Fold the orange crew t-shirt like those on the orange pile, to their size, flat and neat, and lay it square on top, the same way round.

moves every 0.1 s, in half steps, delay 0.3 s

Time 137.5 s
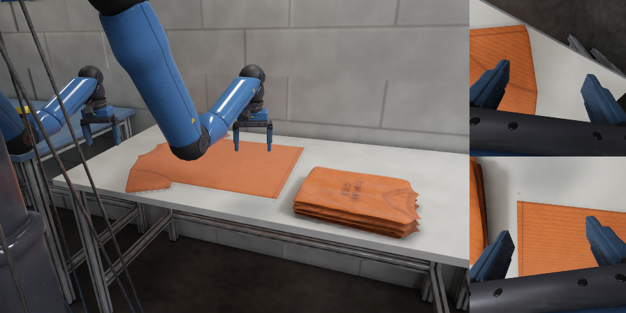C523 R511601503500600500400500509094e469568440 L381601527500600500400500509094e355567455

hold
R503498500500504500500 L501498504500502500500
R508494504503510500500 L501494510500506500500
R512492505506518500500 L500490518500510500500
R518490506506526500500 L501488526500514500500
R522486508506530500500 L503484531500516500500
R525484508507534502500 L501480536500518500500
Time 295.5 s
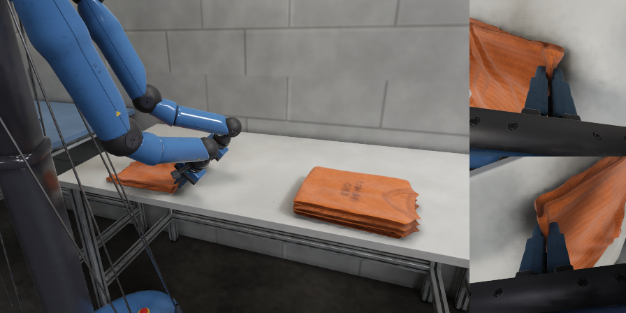C523 R444638521451576542428437529008e428563437 L461638567446577533572563471009e421563529

R516460494492500481500 L516460494492500481500
R522458492492500478500 L522458492492500478500
R527458488492500478500 L525456489492500478500
R531456487492500478500 L528458487493500480500
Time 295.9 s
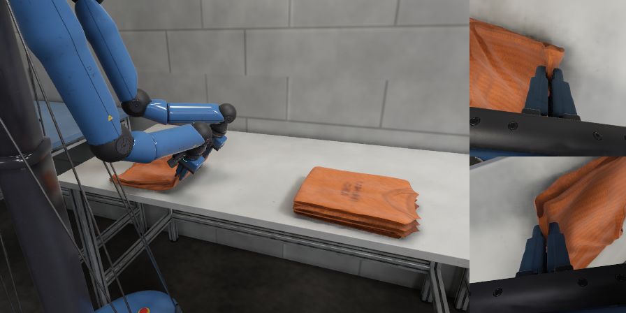C523 R447630520462584538420449533008e424565433 L464630566458586529580550467008e413565527

R531458487492500478500 L532458486493500480500
R531458487492500478500 L534458487492500478500
R534458487492500478500 L532458489492500478500
R532458489492500478500 L531458487493500480500
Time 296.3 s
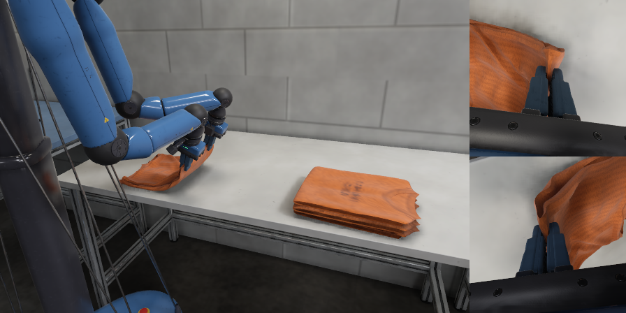C523 R453620517477592533413466535007e422565431 L471620563473593524587534465008e410566526

R531458487492500478500 L532458486493500480500
R532460486493500480500 L535458486493500480500
R534460485493500480500 L535460486495500478500
R535458486495502478500 L535460486495500478500
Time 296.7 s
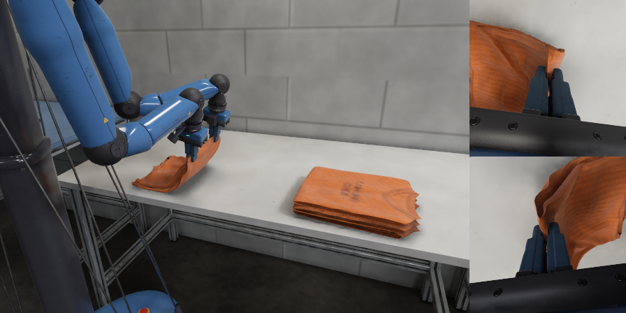C523 R461611514493596528409483537007e422566431 L478611560489598518591517463008e409566526

R535458486495500478500 L534460485493500480500
R535460486493500480500 L535458486493500480500
R535460486493500480500 L535458486493500480500
R534458485492500481500 L535458486493500482500
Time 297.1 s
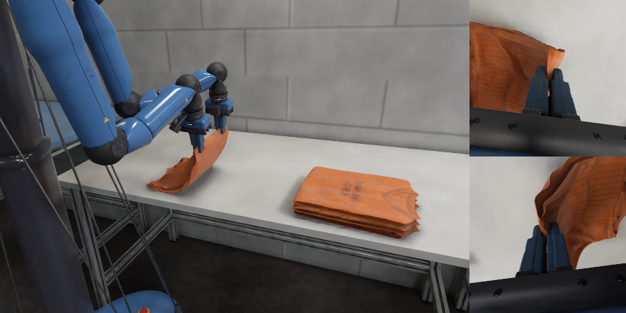C523 R468601511508597524407499537007e422565432 L486602557505599514593501463008e409566526

R535456486492500481500 L532458486493500482500
R535456486493500480500 L532456486495500481500
R534456485495500481500 L535456486495500481500
R532456486493500482500 L535456486493500482500
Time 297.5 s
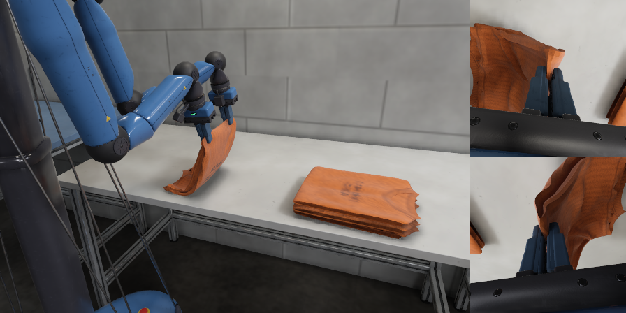C523 R476592508522596519408514537007e423565434 L493592554519598509592485463008e412566527

R534456487493500482500 L534456485493500482500
R535456486493500482500 L534454487495500481500
R534454485493500482500 L534454487496500483500
R534454485494500484500 L534454485494500484500
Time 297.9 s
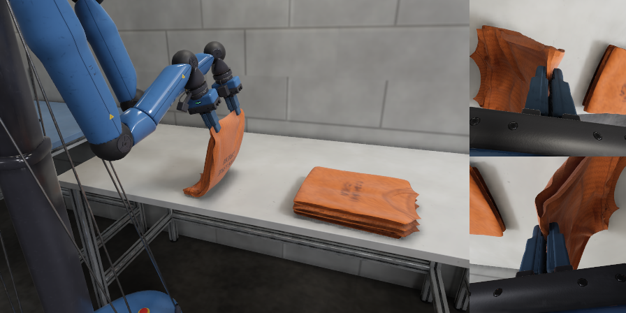C523 R484582505535592515411528536007e425564436 L501582550532594505589471464008e415565528

R535454486494500484500 L534454485493500485500
R535452486496500485500 L537454485494500487500
R535454486495500488500 L537454485495500488500
R537452485495500488500 L537452485495500488500
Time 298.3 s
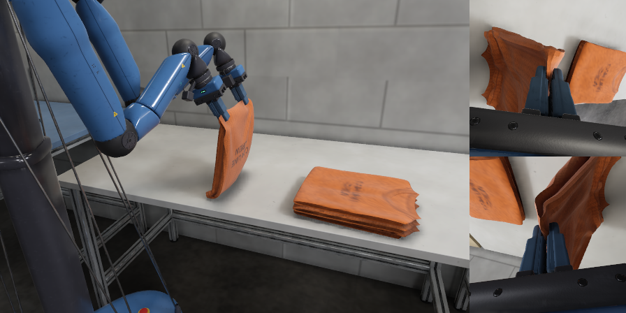C523 R492572502546588511415541534007e427563439 L509572547544590501584459466008e419564529

R537452485494500487500 L535452486495500488500
R537452485495502488500 L535452486497500490500
R536452483497502490500 L537452485497500490500
R537452485497500490500 L538452483497500490500
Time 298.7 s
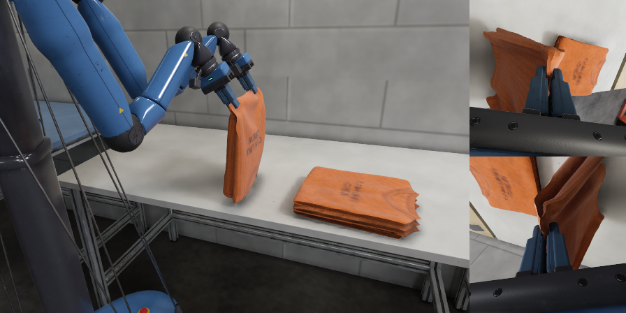C523 R500562498554584508419549532007e431561442 L517562544552586498581451467008e426561530

R538454483496500493500 L538454483496500493500
R540456482498500494500 L538456483
R538460483499500496500 L538460483500500497500
R537464485499500496500 L537464485499500496500
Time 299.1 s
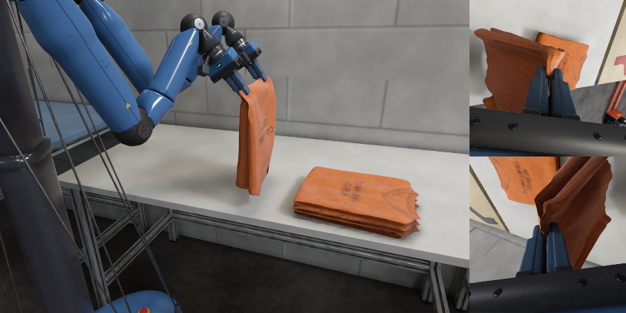C523 R509551495559580506423555531007e437558446 L526551541557582496577444469008e435557530

R532468486 L532468486
R528474487 L528472487
R525478489 L524478488
R519482492499500498500 L519482492
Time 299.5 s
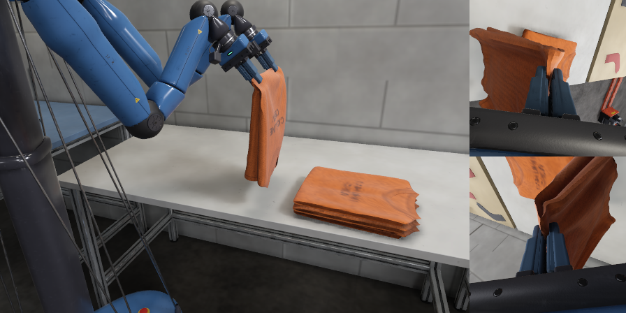C523 R517543492561579505424557531007e443555449 L534543537559581495576443469008e443552530

R515484493 L516486494
R509490495 L509490495
R502496499 L502496499
hold
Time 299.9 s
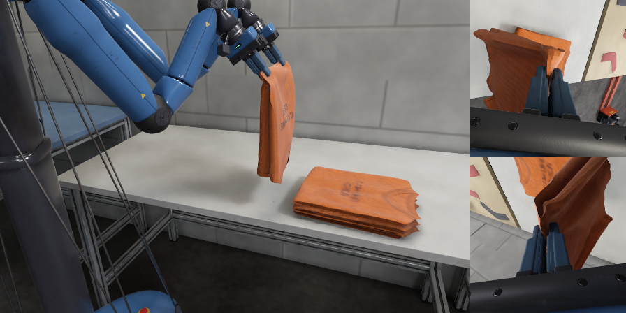C523 R522539489561579505424557531007e447553450 L539540535559581495576443469008e448548530

hold
hold
hold
hold
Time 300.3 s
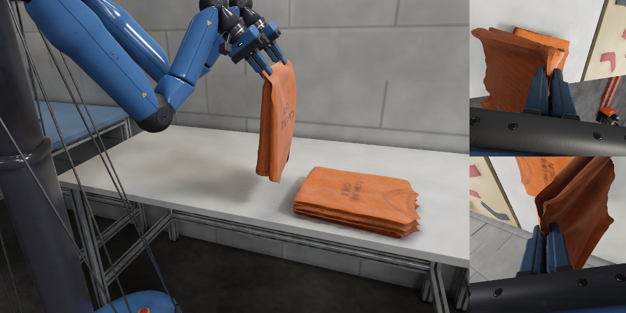C523 R522539489562579505424557531007e448552450 L539539535559581495576443469008e449548530

hold
hold
hold
hold
hold
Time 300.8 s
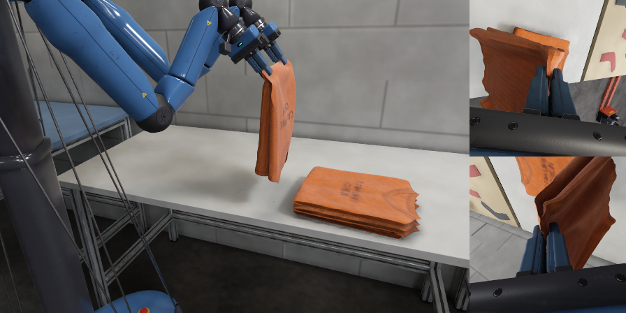C523 R522539489562579505424557531007e448552450 L540539535559581495576443469008e449548530

hold
hold
B503498500
B507496500
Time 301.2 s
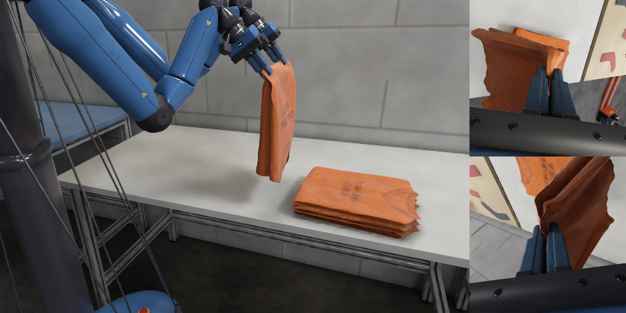C523 R522539489562579505424557531007e448552450 L539539535559581495576443469008e449548530

B510494500
B513491499
B517489499
B521487499
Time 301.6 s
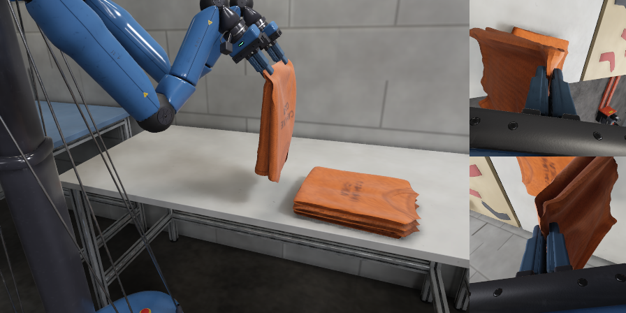C523 R525539489562579505424558531007e450552449 L542539534559581495576443469008e452548529

B524485499
B526484500
B528483500
B530481499
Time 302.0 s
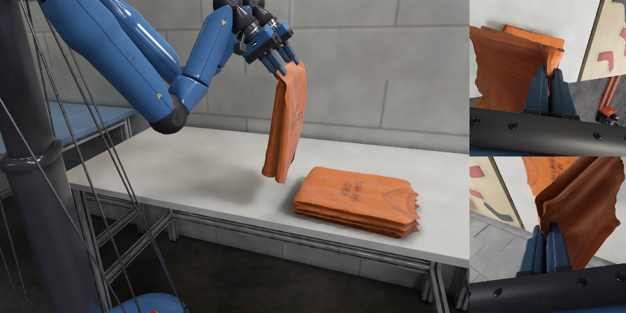C523 R535539484562579505424558531007e460552444 L552539529559581495576443469008e462548524

B531480499
B532479499
B533479499
B534479499
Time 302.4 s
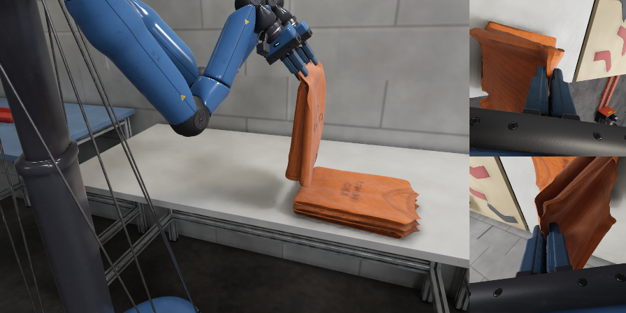C523 R549539478562579505424558531007e475552438 L567539523559581495576443469008e476548518

B533479499
B533479499
B531481499
B530482499
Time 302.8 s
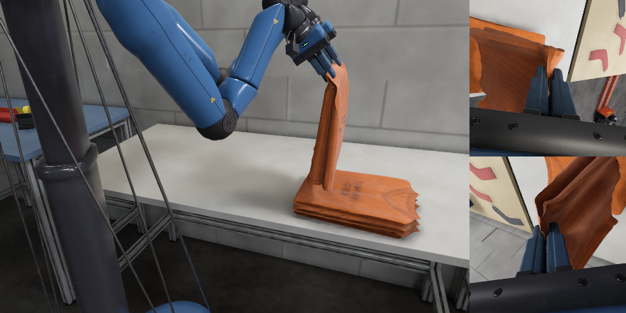C523 R566539470562579504424557531007e491552431 L583539516559581495576443469008e493548511

B528482500
B526483500
B523485499
B521487499
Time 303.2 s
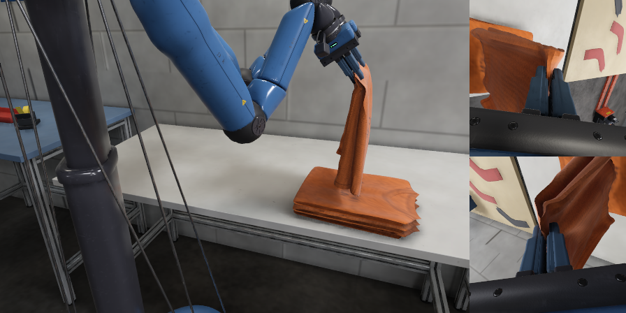C523 R581539464562579504424557531007e506552425 L598539509559581494576443468008e507548505

B517489500
B514491500
B510494499
B507496500
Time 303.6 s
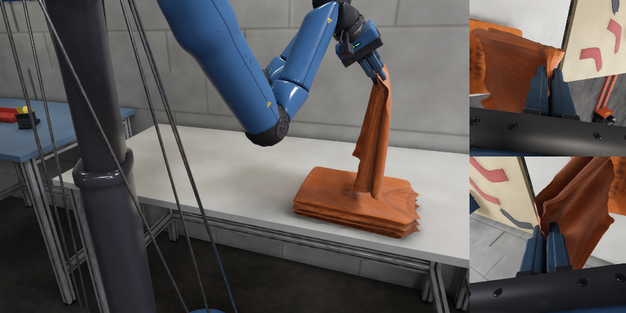C523 R591539459561579504424557532007e516552420 L609539504559581494576443468008e518548500

hold
hold
hold
hold
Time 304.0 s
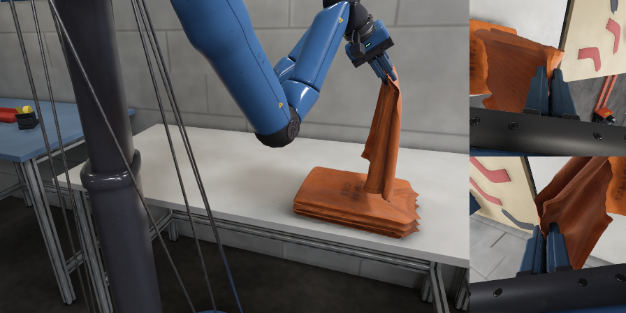C523 R595539457561579504424557531007e519552419 L612539503559581494576443468008e521548499

hold
hold
hold
hold
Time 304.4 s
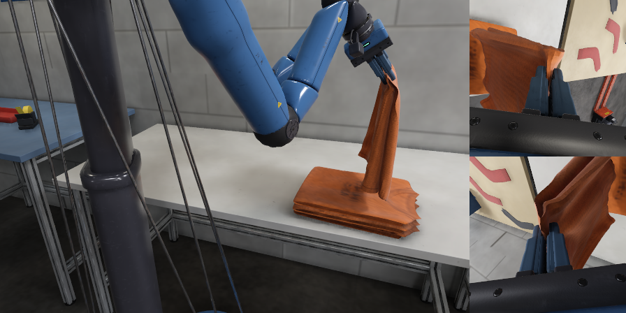C523 R594539458562579504425558531007e519552419 L612539503559581494576443468008e521548499

hold
hold
hold
hold
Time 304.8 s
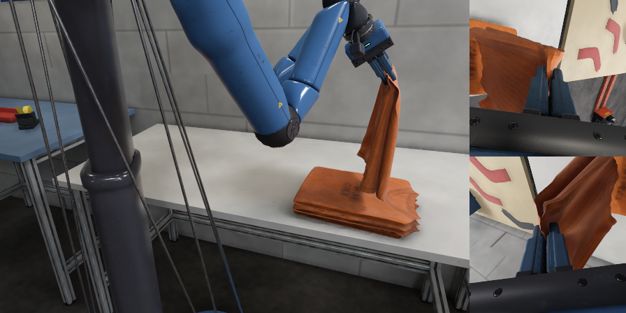C523 R594539458562579504424557531007e519552419 L612539503559581494576443468008e521548499

hold
hold
hold
hold
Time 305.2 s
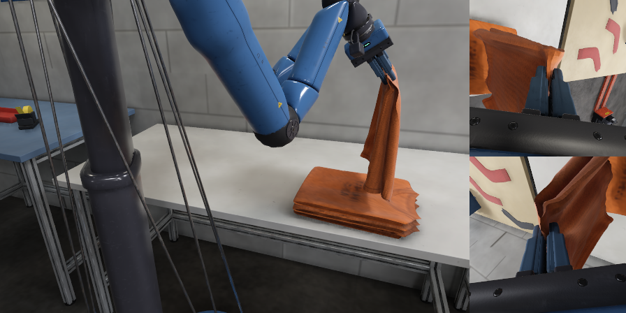C523 R594539458562579504424557531007e519552419 L612539503559581494576443468008e521548499

hold
L502498499
R498500501500506500500 L515498493500504500500
R500500500500510500500 L527498488500510500500
R509498495 L529500488
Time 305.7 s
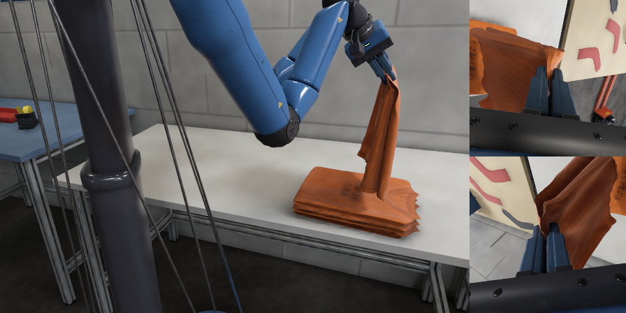C523 R594539458562579504424557531007e519552419 L612539503559581494576443468008e521548499

R521498490 L528500487
R530500486 L530498486
R533500483 L532496486
R536500483 L536498483
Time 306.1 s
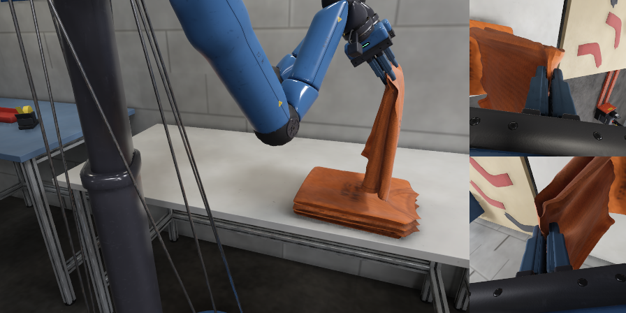C523 R596539457561579502426557535007e520552419 L618539501558581492574443465008e525545498

R537498485500502497500 L536500483500500497500
R537498485 L537500485
R536500483499500498500 L535498486499500498500
R536500483 L534498485
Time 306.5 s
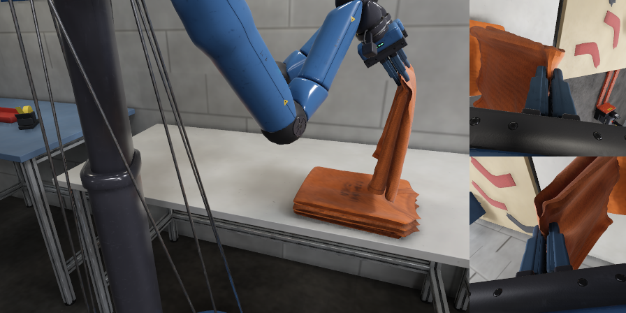C523 R604539454562579501426557535007e524550418 L625539497558581492574443465008e529541496

R534498482 L536500483
R534498482500500497500 L534500482500500497500
R534500482 L534498482
R536500483 L536500483
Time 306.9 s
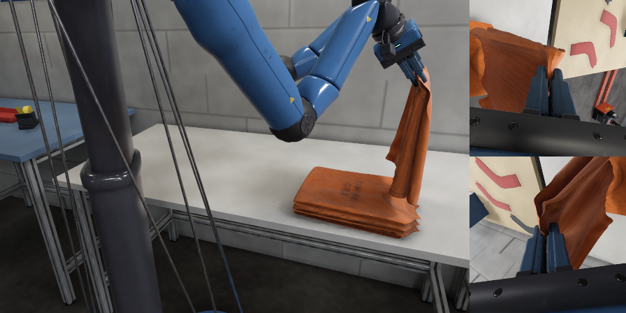C523 R612540450562579501426558535007e529548416 L634540494559580491574442465008e534537495

R536500483499500498500 L536500483499500498500
R537504482497500497500 L537504482
R539506481499500496500 L539506481499500496500
R539508481 L539508481
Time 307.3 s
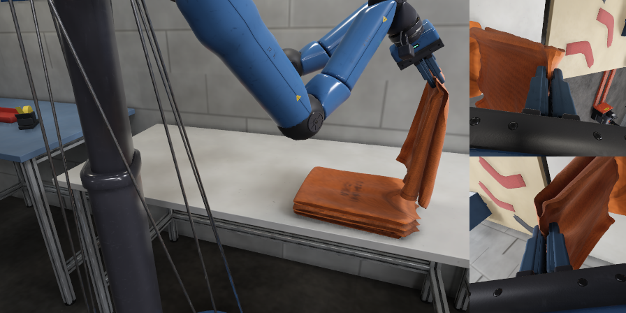C523 R620540446562578501427558535007e532546415 L642540490559580491573442465008e538532493

R537510479500500497500 L536510480
R534512482 L534510482499500496500
R531514484497500497500 L530514486
R524516488 L525516489
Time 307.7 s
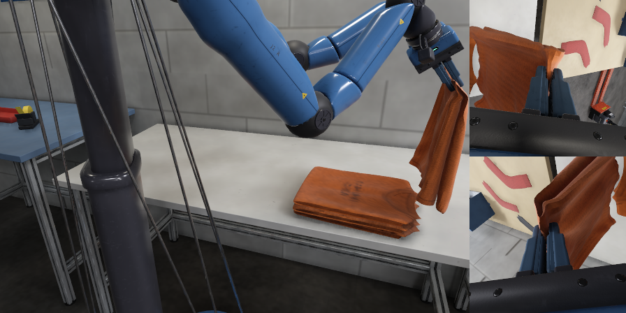C523 R629542442564577500427560534007e536545412 L651542486560579490573440466008e542526491

R518518490499500496500 L521518490497500497500
R515526493498500494500 L516524492498500494500
R512534493498500494500 L512532493
R510538494499500496500 L509538495499500496500
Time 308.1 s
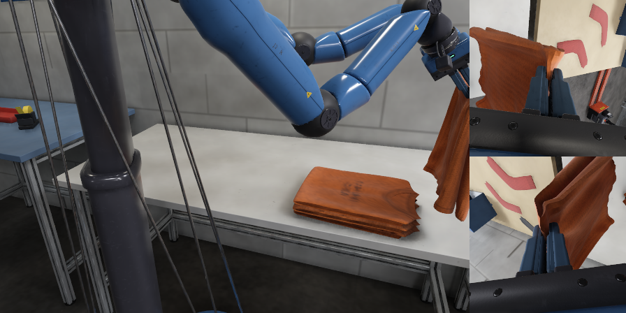C523 R636546439565576500428561534007e537545410 L658546483562578490571439466008e544522490

R509540495499500496500 L507540496
R502540499 L502542499499500498500
R496538501 L496540501
R488538505 L488538505
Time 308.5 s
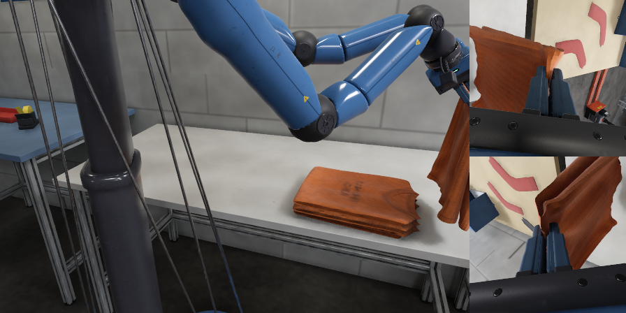C523 R639554438567574499430564533007e534547408 L660554481564576489570436467008e544523489

R482538507 L484536508
R479530510 L479530510
R475524511 L476524509
R472518513499502498500 L472520513
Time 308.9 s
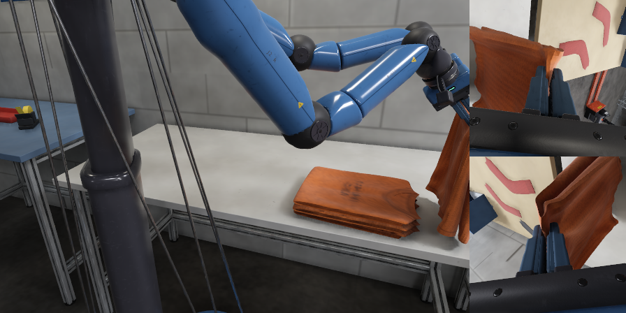C523 R638563438568574499431564533007e530551407 L659563482564576489569436467008e541527490

R466518515 L466518515497500500500
R463514518498502501500 L463514518497502500500
R462510517 L461512519
R463506518 L463508518
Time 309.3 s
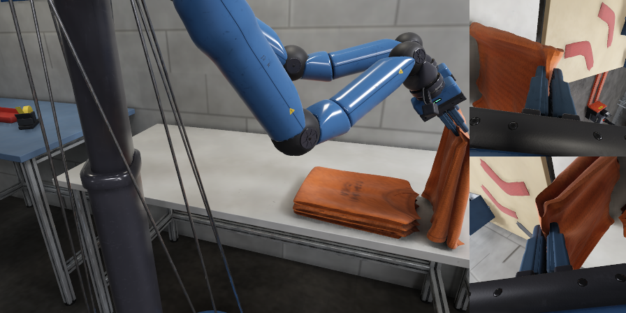C523 R632568441568573498431565533007e525554407 L654569484564576488569436467008e535535491

R462508517 L463506515
R463506515 L463506515
R463506515 L464506517
R464504517 L464504517
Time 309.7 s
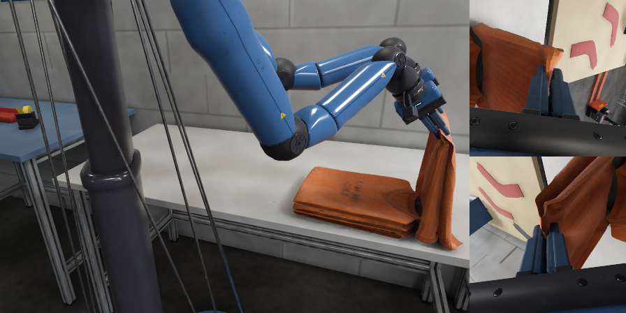C523 R624571445567574497431564533007e520556408 L645571489564575487569436467008e528542493

R464504517 L464502517
R469500516 L469502516
R473500512 L473502512
R479500510 L481500508
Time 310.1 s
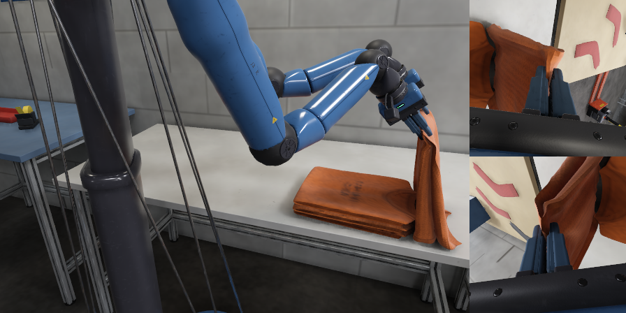C523 R616573448567574497431564533007e515559408 L637572492564576487569436467008e521548495

R485500507 L485500507
hold
hold
R500498500
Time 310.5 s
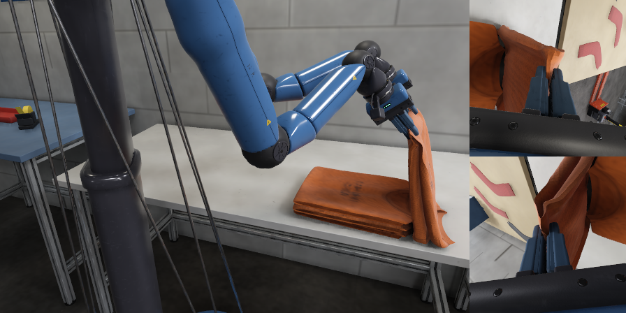C523 R610573451567574497431564533007e512560408 L632573495564576487569436467008e518551496

hold
L497498500
hold
hold
hold
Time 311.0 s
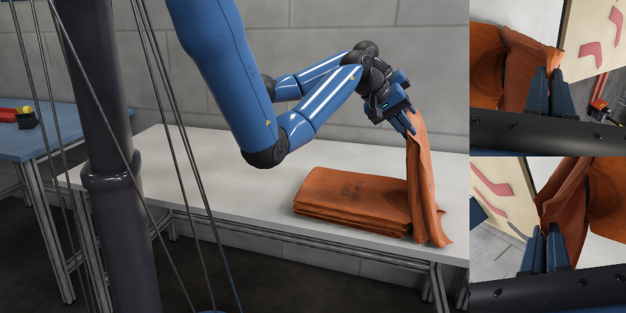C523 R610573451567574497431564533007e512560408 L632573495564576487569436467008e517551496

R494502502 L496504501
R490506503499500498500 L491508505
R484510506 L485510507499500498500
R481514508499500498500 L481512508
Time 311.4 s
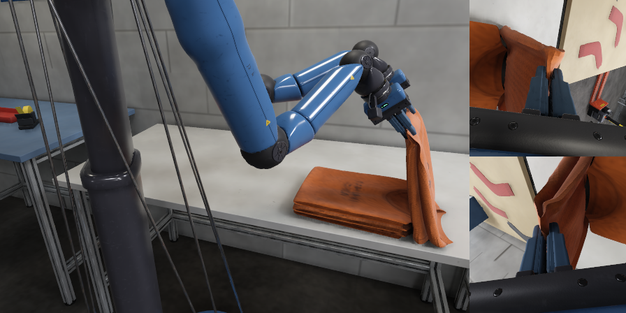C523 R609573451567574497431564533007e512560408 L631573495564576487569436467008e517551496

R478516511499502498500 L479516510499502498500
R475518511499502498500 L478518511
R476520509 L476518512499500498500
R478522511499500498500 L475520511499500498500
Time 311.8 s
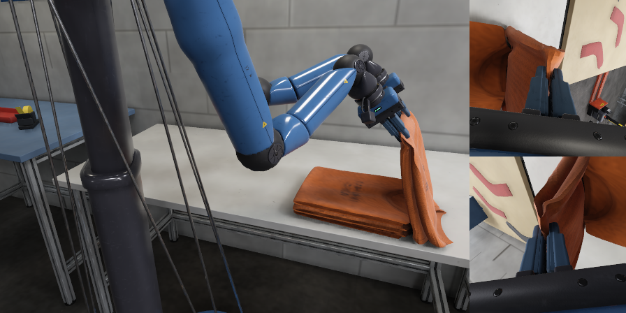C523 R605576453568574496431565533007e509561407 L627576497565575486569435467008e513554496

R476520512497500497500 L475520511499500498500
R475520511 L475520511499500498500
R475520511499500498500 L476520512
R475520511 L476520512499500498500
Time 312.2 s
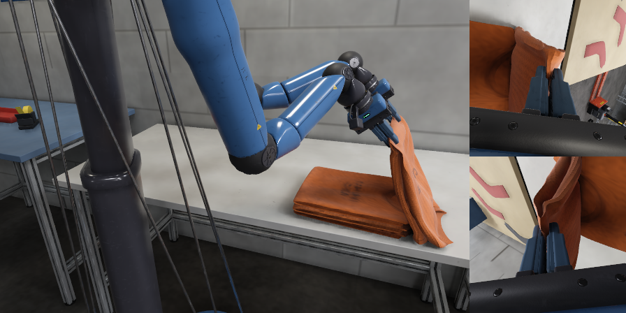C523 R600581456568573495432566532007e505562406 L622581499565574485568434468008e507557497

R476520512499500498500 L475520511
R478520511 L476520509499500498500
R476520509500500497500 L478520511
R475520511 L476520512499500498500
